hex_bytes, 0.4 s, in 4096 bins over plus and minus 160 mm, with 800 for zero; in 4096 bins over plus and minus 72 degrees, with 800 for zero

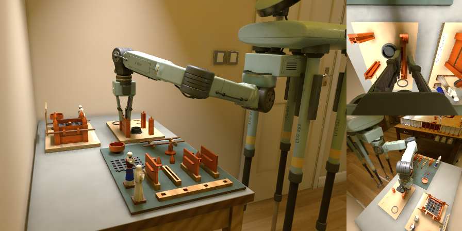R -194 292 1090, 0 100 0, -91 0 -41, 16. Base. Camera 383, 1 25 97, 100 -3 0

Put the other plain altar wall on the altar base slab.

8D87B3564800800800D54800800800
